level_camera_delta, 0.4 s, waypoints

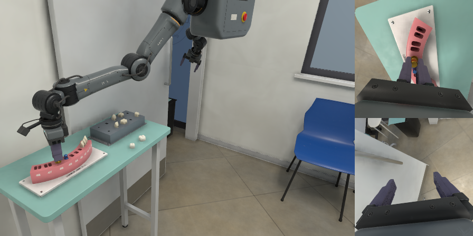R 99 404 1714, -26 84 48, 93 35 -10, 94. L -403 528 761, 0 100 0, -58 0 82, 17. Base. Camera 618, 2 42 91, 100 -6 0

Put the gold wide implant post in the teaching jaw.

R500500500 L500509500500500500484 B500500500
